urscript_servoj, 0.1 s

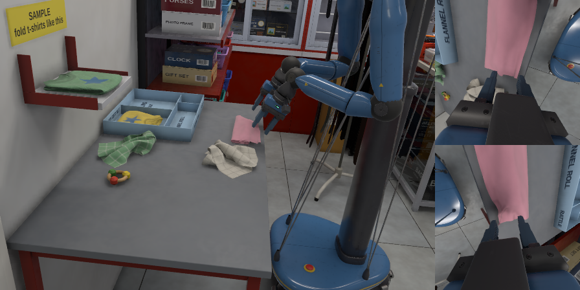R joints -33 -21 121 -15 -77 -56, 366 -94 883, 45 0 -89, 89 0 45, 45. L joints -34 -21 121 -15 -77 -56, 364 93 883, 45 0 -89, -89 0 -45, 45. Torso joints 756. Base. Camera 448 1448 1443, 5 -90 -43, -99 -9 7
servoj([-0.5812, -0.3725, 2.1036, -0.2562, -1.3416, -0.9823]) # right
rq_move(133) # right
servoj([-0.5875, -0.3744, 2.1074, -0.2561, -1.3465, -0.9746]) # left
rq_move(133) # left
set_torso([0.756])
set_base([0.000, 0.000, 0.0000])

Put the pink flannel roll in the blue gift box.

servoj([-0.5804, -0.3728, 2.1107, -0.2525, -1.3522, -0.9845]) # right
servoj([-0.5899, -0.3729, 2.1136, -0.2550, -1.3602, -0.9756]) # left
set_base([0.000, 0.000, -0.0001])
